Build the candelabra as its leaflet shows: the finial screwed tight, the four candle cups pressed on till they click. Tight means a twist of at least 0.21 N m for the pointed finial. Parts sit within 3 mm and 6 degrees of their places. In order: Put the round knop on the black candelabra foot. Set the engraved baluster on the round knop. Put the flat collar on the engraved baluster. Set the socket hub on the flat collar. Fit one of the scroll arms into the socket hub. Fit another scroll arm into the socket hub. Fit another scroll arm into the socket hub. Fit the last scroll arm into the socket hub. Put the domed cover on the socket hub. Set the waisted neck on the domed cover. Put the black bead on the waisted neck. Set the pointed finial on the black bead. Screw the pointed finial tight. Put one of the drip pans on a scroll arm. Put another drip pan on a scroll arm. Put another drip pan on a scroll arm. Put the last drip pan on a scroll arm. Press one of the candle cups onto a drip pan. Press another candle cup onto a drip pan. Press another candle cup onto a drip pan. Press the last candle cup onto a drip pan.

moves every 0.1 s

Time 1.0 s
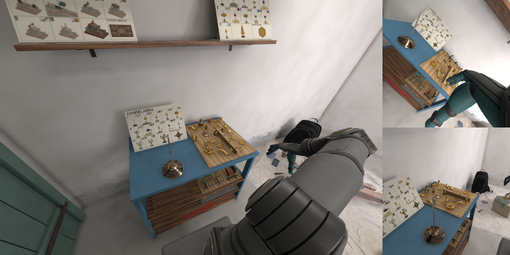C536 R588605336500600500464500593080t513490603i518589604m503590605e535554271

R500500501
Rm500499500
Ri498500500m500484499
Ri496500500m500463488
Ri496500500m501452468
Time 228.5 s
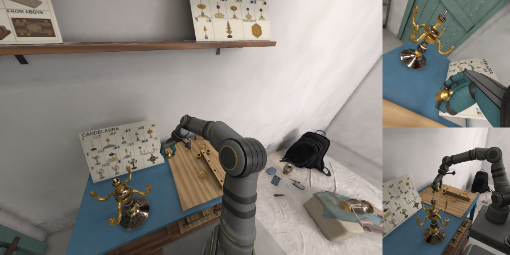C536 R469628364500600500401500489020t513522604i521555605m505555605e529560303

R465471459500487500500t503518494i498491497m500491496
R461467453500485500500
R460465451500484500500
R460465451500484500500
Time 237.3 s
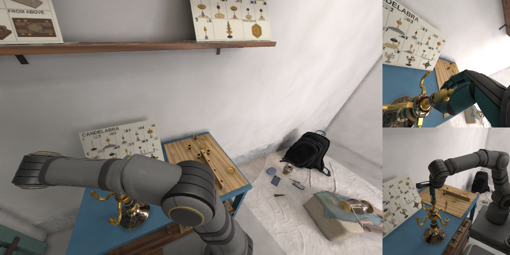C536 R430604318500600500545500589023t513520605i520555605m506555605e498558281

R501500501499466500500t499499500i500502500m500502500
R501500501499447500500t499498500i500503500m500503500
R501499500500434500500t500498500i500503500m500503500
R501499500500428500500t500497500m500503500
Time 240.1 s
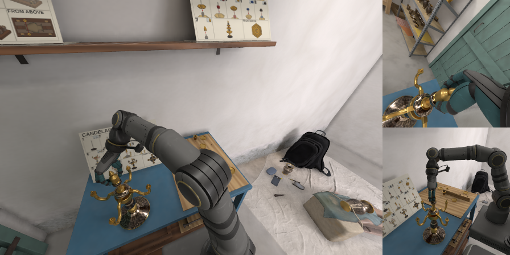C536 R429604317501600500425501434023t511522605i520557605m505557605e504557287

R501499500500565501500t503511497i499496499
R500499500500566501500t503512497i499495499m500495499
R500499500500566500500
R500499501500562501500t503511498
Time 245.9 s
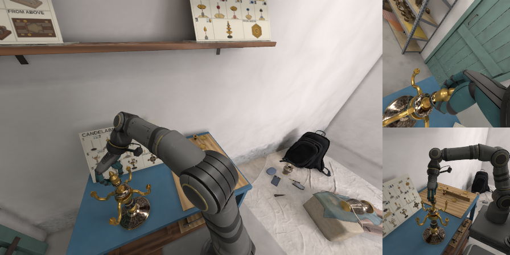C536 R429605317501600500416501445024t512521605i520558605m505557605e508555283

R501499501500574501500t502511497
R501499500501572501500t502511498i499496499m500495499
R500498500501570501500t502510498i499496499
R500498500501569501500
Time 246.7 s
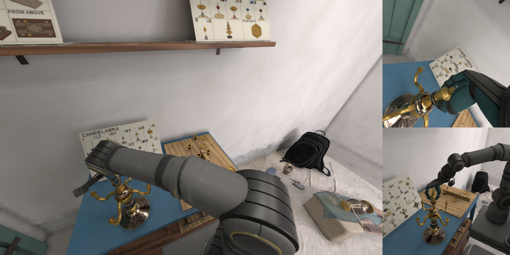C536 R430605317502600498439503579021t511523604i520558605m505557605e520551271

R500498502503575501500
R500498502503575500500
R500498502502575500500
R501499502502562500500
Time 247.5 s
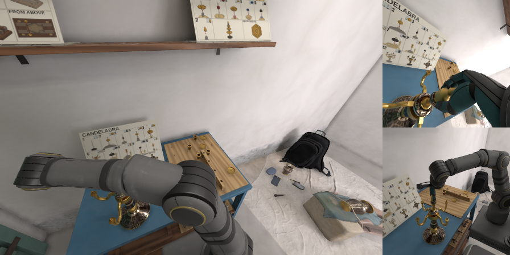C536 R432603317499600500545500589021t511522604i520557605m505556605e501556281

Rt504511497
Rt504510497
R501498502500498499500t502505499i500498500m500498499
R501498503500495499500t499500500i500501500m500501500
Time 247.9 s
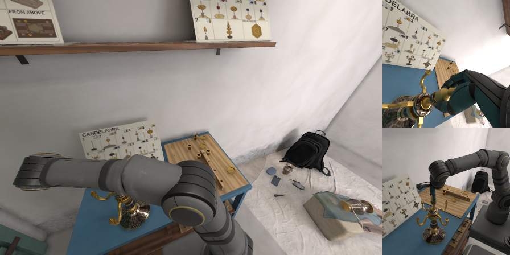C536 R430605317500600500545500589022t511522604i520557605m505556605e498558281

R500498503500480500500t499499500
R500499502499460500500t500499500i500502500m500502500
R500499501499442500500t500499500i500503500m500503500
R501499501500432500500t500499500i500502500
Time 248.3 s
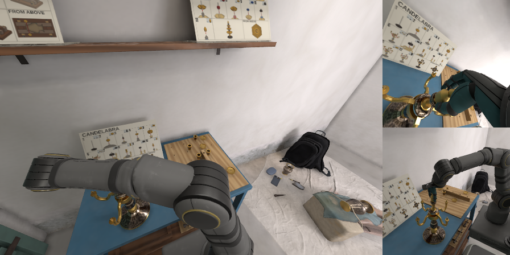C536 R432603318500600499515501599027t511519605i520559605m505558605e508553279

R501499500500427500500
R501499500500426501500i500499500
R501499501500427501500t500499500
R501498502501429502500t501499500i500501500m500501500
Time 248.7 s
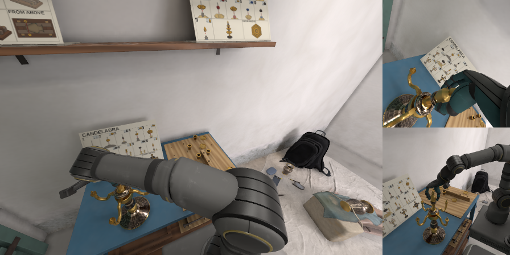C536 R429605317502600498443502582028t511518605i520559605m505559605e520552272

R500498503501431502500i500501500
R500497502500432503500t501500500
R499498502500432502500t501500500
R499498502499429502500
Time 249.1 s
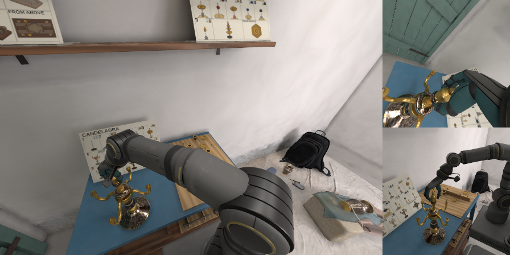C536 R430605317502600500403502524030t512518605i520560605m505560605e521551273

R498498501499427502500
R499498501499425502500
R500498500499425502500
R500499500498424502500e448525541
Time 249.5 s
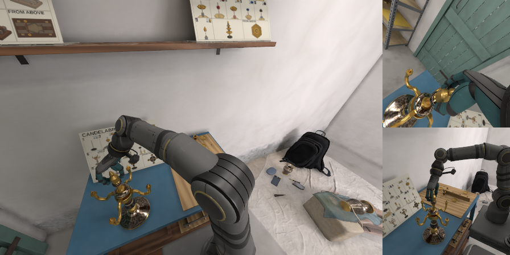C536 R429605317501600501413502450030t512518605i520560605m505560605e510554283

R501499500498431501500
R501500501498450501500
hold
hold
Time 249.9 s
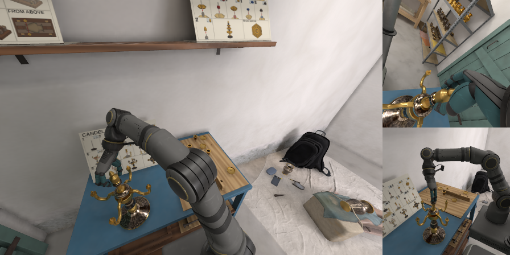C536 R429605317500600500457500410030t512518605i520560605m505560605e498561292

hold
hold
hold
R501500500500503500500t500505500i500497500m500497500
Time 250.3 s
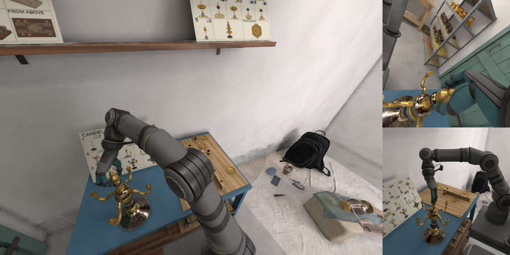C536 R429605317500600500459500409030t512518605i520560605m505560605e497561293

R501500500500510500500i500496500m500496500
R500499500500528500500i500496500m500496500
R500499500500547500500t501503499i500501500m501500500
R500499500500563500500t501508498i500499499m500499499
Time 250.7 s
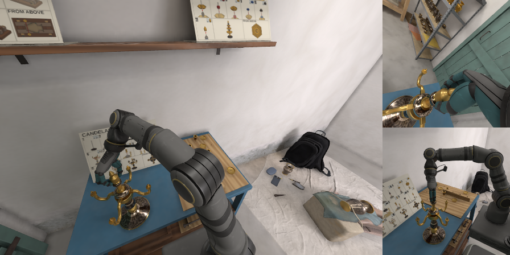C536 R429605317500600500434500424024t512520605i520558605m505557605e502558289

R501499500500571500500t502511497i499497499m500497499
R501499501500574500500
R501499500500574501500t503511498i499496500m500496499
R501499500500572501500
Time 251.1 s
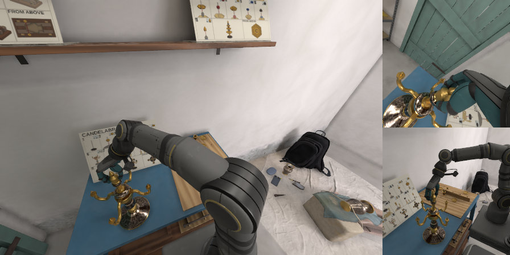C536 R429605318502600500400502492022t511523604i519558605m505557605e515552278

R500499500501570501500i500495499
R500499500501568501500
R499498500501568501500
R499498500501569501500
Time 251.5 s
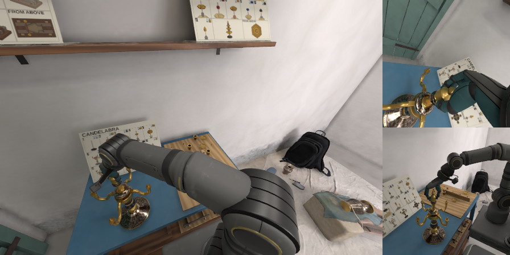C536 R430605317502600498420502560021t511524604i520558605m505557605e522551271

R499498501502571501500
R499498502503573501500
R499498502503574501500
R500498502503575501500
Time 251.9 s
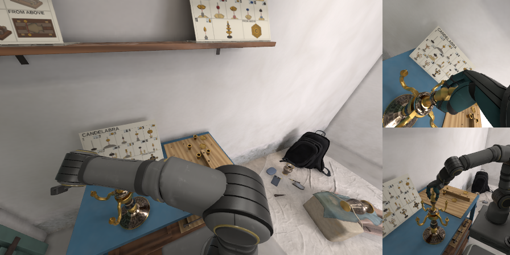C536 R429605317500600498482502598021t511523604i520557605m505556605e515552274

R500498502502575500500
R501499502502562500500
R501499502502541499500
hold
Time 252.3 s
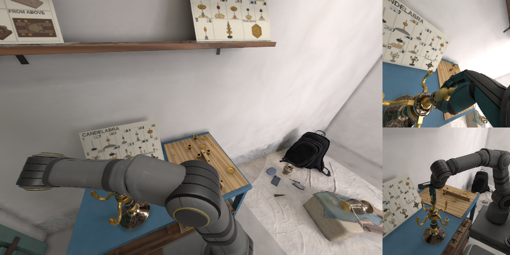C536 R432603317499600500542500591021t511522604i520557605m505556605e503555281

hold
hold
R501499503500501500500
Rt504510497
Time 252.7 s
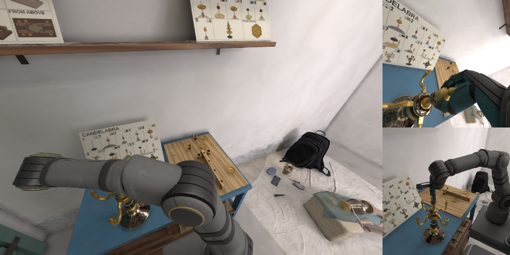C536 R432604317500600500545500589021t511522604i520557605m505556605e501556281

R501498503500498500500t502505499i499498500m500499500
R501498503500495500500t500500501i500501500m500501500
R500498503500480500500t500499500
R500499502500460500500t500499500i500502500m500502500
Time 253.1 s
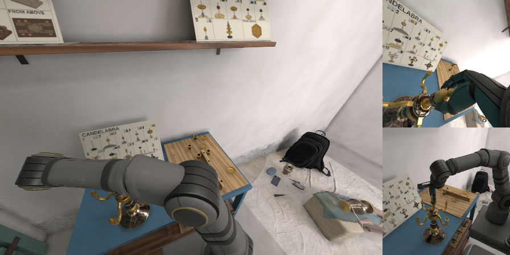C536 R430605318500600500537500593025t510519605i520558605m505557605e499557281

R500500501500442500500t500499499i500503500m500503500
R501500500500432500500
R501499500500428500500t500499500i500501500
R501499500500426500500
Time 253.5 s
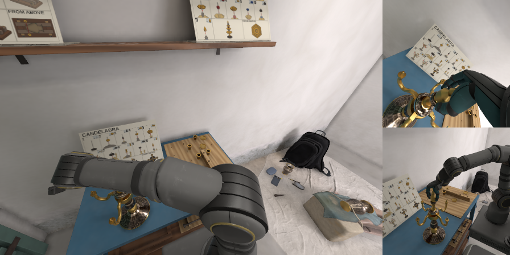C536 R429605317501600499469501595029t511518604i520560605m505559605e514552275

R501498501500427501500t501499500
R501498502501428502500m500501500
R500497502501431502500t502500500i500501500
R500497503501432502500t501500500
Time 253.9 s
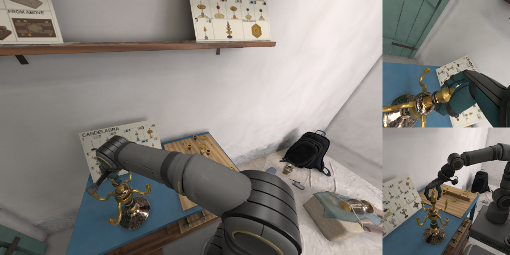C536 R430605317502600500413502548030t512518605i520560605m505560605e522551271

R499497502500432502500
R499498502499429502500
R498498501499427502500
R499498501499425502500
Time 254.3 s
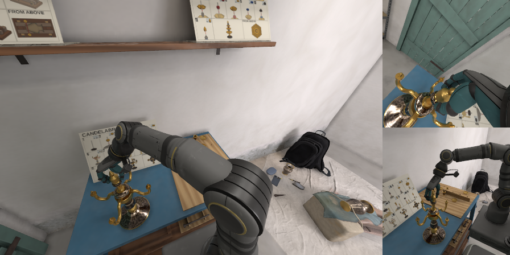C536 R430605317502600501403502478030t512518605i520561605m505560605e517552277

R499498500498424502500
R500499501498424502500e447525542
R501500500498431501500
R501500501498451501500
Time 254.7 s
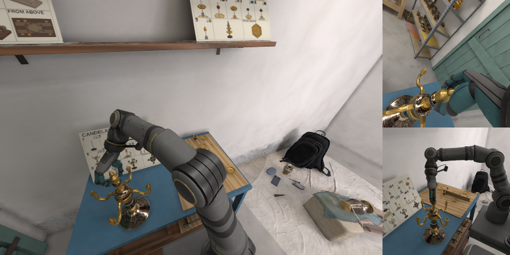C536 R429605317500600501445501416030t512518605i520561605m505560605e502558289

R502500500499472500500
hold
hold
hold
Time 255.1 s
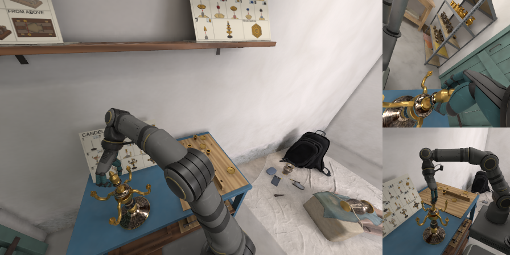C536 R430605317500600500460500409030t512518605i520561605m505560605e497561293

hold
R500500501500503500500t501504500i500497500m500497500
R500500501500510500500t501505500i500496500m500496500
R500500501500528500500i500496500
R500499500500548500500i500501500m500501500
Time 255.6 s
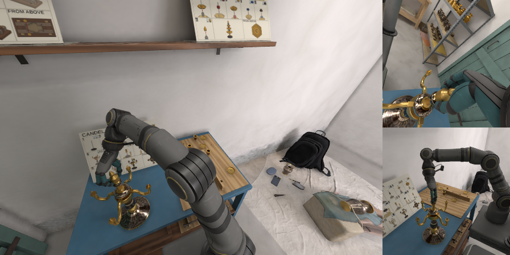C536 R429605317500600500452500412024t513521605i520558605m505558605e499560291

R501499500500563500500t500506498i500499499m500499499
R501499500500571501500t501510497i499497499m500497499
R501499500500573501500
R501499500500574501500t503510498i499496500
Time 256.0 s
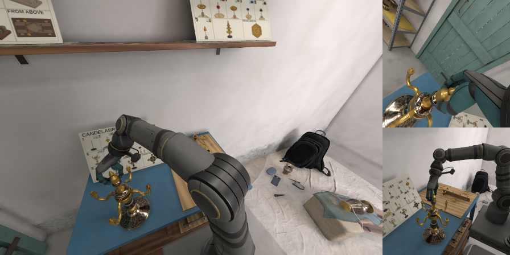C536 R429605317501600500407501463022t511522604i520557605m505557604e512553280

R501498500500572501500m500497499
R500498500500570501500i500495499
R500498500501568501500m500496499
R499498500501568501500t502509498
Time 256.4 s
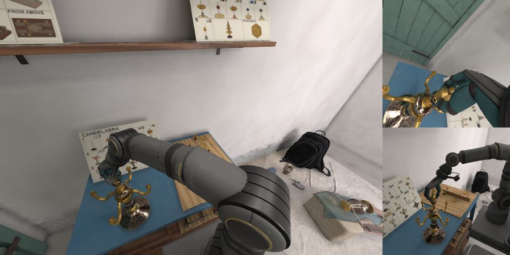C536 R430605318502600499407502536021t511523604i520558605m506557604e522551272

R499498501502569501500
R499498501502571501500
R500498502503573501500
R500498502503575501500
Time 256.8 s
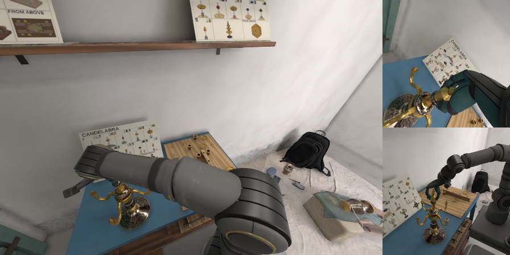C536 R430605317501600498455502589021t511523604i520557605m506557605e518552272

R500498502503576500500
R500498502502575500500
R501498502502562500500
R501499502502540500500
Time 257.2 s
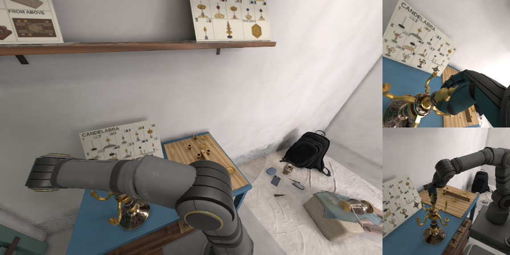C536 R429605317499600499529501596021t510522604i520557605m506556605e502556280

R501499502501520499500t504511498
hold
hold
hold
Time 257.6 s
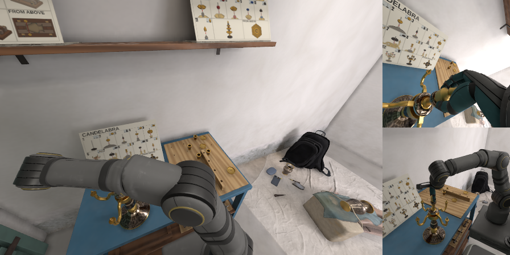C536 R430605317500600500545500589021t511522604i520557605m506556605e498558281

Rt504510497
R501498503500497500500t502505499i500498500m500498500
R501498503500491500500t499500500i500501500m500501500
R501498503500473500500t500499500
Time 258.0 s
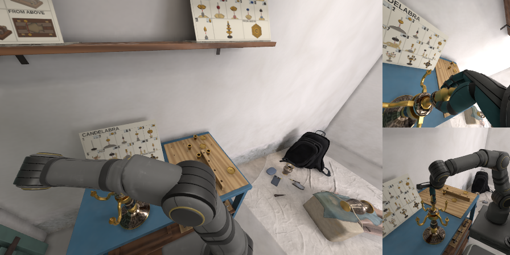C536 R430605317500600500543500590023t511521605i520557605m506556605e498558281

R501499502500453500500t500499500i500502500m500502500
R501499501500437500500t500499500i500503500m500503500
R501499501500429500500t500499500i500502500m500502500
R501499501500426501500
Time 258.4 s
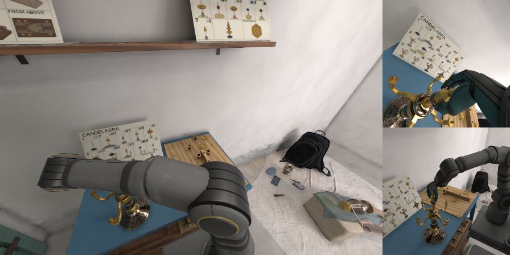C536 R429605318501600499490501599028t511519605i520560605m506559605e511553276

R501499501500426501500t500498500
R501498501501427502500t501499500m500501500
R501497502501430502500
R500497502501431502500i500501500
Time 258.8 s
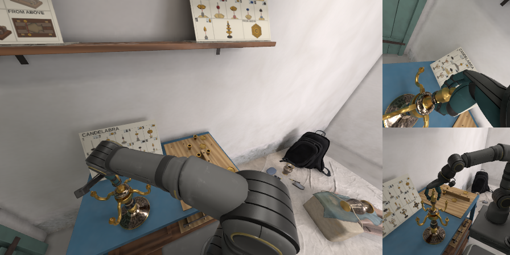C536 R430605317502600499423502564029t511518605i520560605m506560605e522551271

R500498503500432502500t501500500
R499498502500431502500
R499498502499429502500
R499498501499426502500
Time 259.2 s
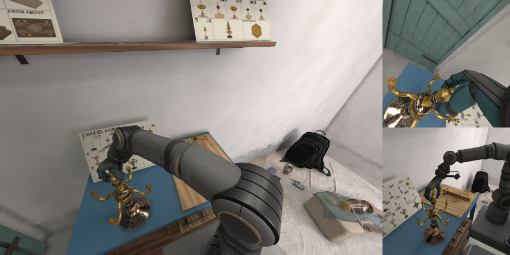C536 R430605317502600500400502499030t512518605i520561605m506560605e518552275

R499498501499425502500
R499498500498424502500
R500499500498425502500e447527541
R501500500498438501500
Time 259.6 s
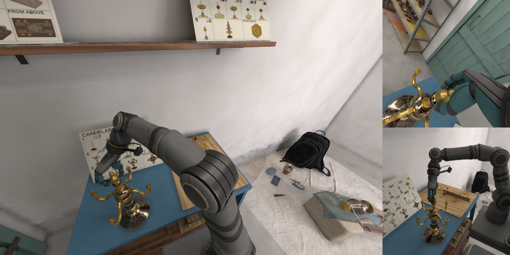C536 R429605317501600501430501429030t512518605i520561605m506560605e505557287

R501500500498459501500
hold
hold
R501500501500498500500
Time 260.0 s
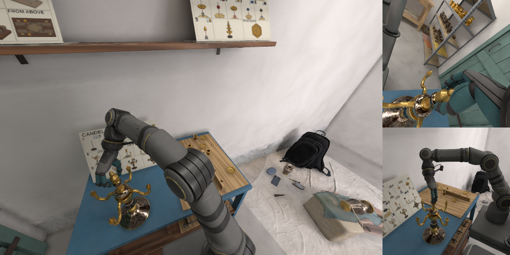C536 R429605317500600500459500409030t512518605i520561605m506560605e497561292

R501500501
Rt501502499
R501499501500502500500t501505499i500496500m500496500
R501499500500505500500t500505500
R501499500500520500500t500501500i500496500m500496500
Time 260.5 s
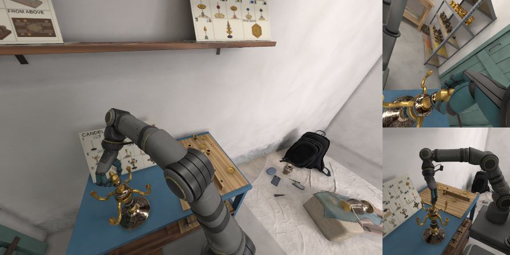C536 R429605317500600500458500409025t513520604i520558605m506558605e497561292

R500500500500540500500t500501500i499501500m500501500
R501500500500558500500t501506499i499500500m500499500
R501499501500568500500t501510498i499498500m500497499
R501499501500573500500i500497499
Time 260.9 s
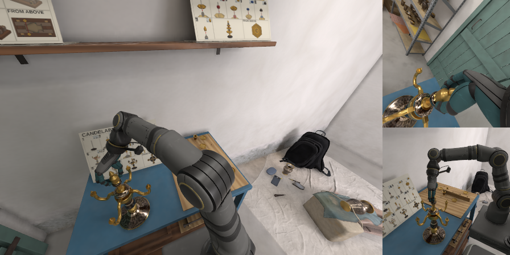C536 R429605317501600500421501439023t512521604i520558605m506557605e507555284

R501499501500574501500t502511498i500495499m499495499
R501499501500573501500i500495499
R501498501501571501500
R500498501501569501500m500495498
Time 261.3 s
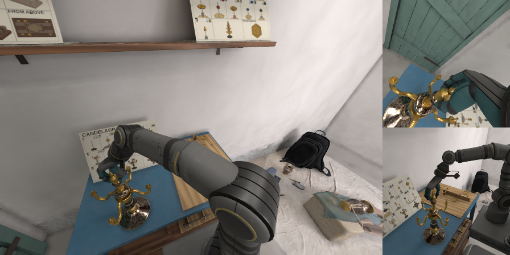C536 R430605318502600499401502512021t511523604i520557605m505557605e520552274

R500498501501568501500i499494499
R500499501501568502500
R500499501502570501500
R500498501502573501500
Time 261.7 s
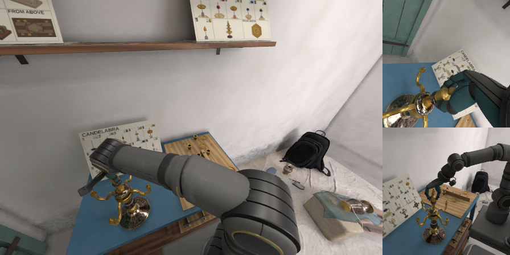C536 R430605317501600498433502574021t512523604i520557605m505557605e521551271

R500498502502575500500
R500498502503576501500
R500498502503575500500
R501498502502569500500t502508498i499496499m500496499
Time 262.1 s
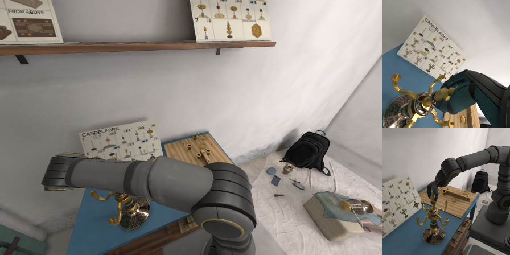C536 R429605317500600498504502600021t511522605i520556605m505556605e508554277

R501499502502549499500t502508498
Rt502507498i499497499m500497499
R502499502501512499500t503507498
hold
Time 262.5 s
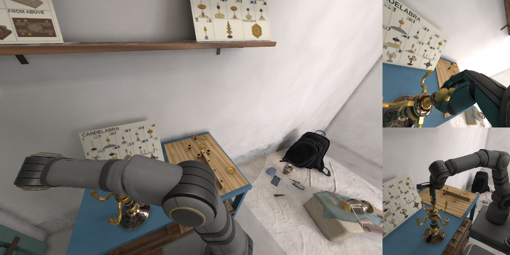C536 R432604317500600500544500590022t511521604i520556605m505556605e501556281

Rt503510498i499496499
Rt502512497m500497499
R501499502500499500500t501508498i500497499m500498499
R501498502500496500500t500502500i500499500m500499500
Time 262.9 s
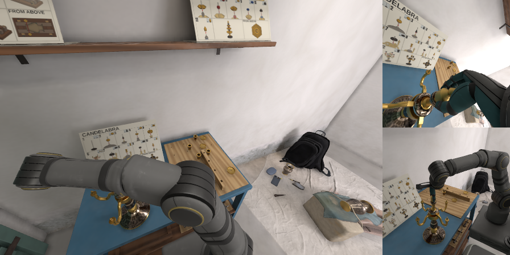C536 R432604317500600500545500589022t512521604i520556605m505556605e501556281

R501498502500487500500t500499500i500501500m500501500
R501498502500468500500t500498500i500502500m500502500
R501499501500449500500t500498500i500503500m500503500
R501499501500435500500m500503500
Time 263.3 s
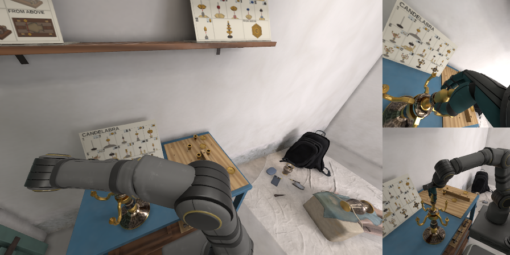C536 R432603318500600500514500599028t512518605i520558605m505558605e507554279

R501500500500429500500t500499500
R500500500500426501500
R500499500500426501500m500501500
R500498500500428502500t501500500i500501500
